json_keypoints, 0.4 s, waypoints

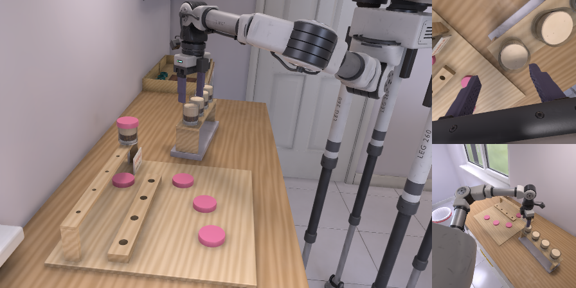R 647 -281 201, 0 0 -100, -92 -40 0, 74. Base. Camera 1143 601 515, -51 -75 -42, -84 53 7
{"arm": {"points": [646.8, -281.3, 321.1, 689.7, -262.7, 201.1, 603.9, -300.3, 201.2]}, "base": [0.0, 0.0, 0.000]}

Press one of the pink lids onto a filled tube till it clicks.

{"arm": {"points": [700.8, -197.8, 289.3, 743.6, -179.0, 169.3, 657.8, -216.7, 169.4]}}
